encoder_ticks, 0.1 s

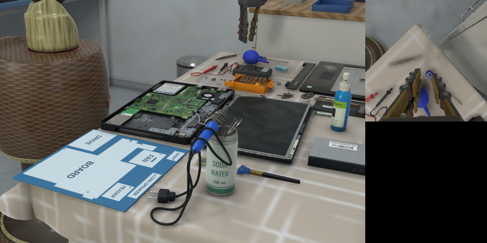R joints -20 46 4 74 7 56 -97, 704 273 90, -4 9 -100, 92 40 -1, 24. Torso joints 89. Base. Camera 416 -1443 457, 2 92 -39, 100 -2 1
1822,2569,2093,2895,2126,2689,941,24,89,0,0,2048

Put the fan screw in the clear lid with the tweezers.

1791,2519,2114,2956,2087,2640,1304,24,89,0,0,2048
